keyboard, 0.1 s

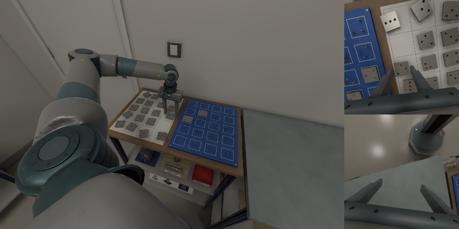R 570 327 16, 0 100 0, -72 0 69, 128. L -9 548 569, 0 100 0, -93 0 36, 58. Base. Head 44 44. Camera 578, 0 70 71, 100 0 0

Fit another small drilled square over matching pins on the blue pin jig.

L> f3
